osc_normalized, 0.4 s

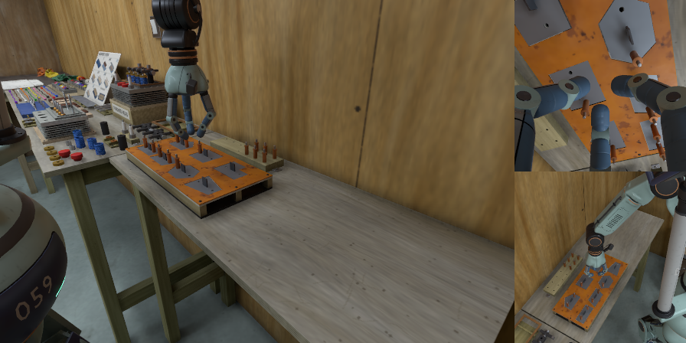R 205 386 84, 0 0 -100, -98 21 0, 23, tips 0 -19 146, 17 10 147, -17 10 147. Base. Camera 343 -292 289, 2 91 -42, 100 -3 -2

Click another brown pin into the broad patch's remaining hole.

[0.480, 0.335, -0.043, 0.000, 0.000, 0.000, 0.68, 0.000, 0.000, 0.000, 0.000, 0.000, 0.000, 0.000, 0.000, 0.000, 0.000, 0.000, 0.000]
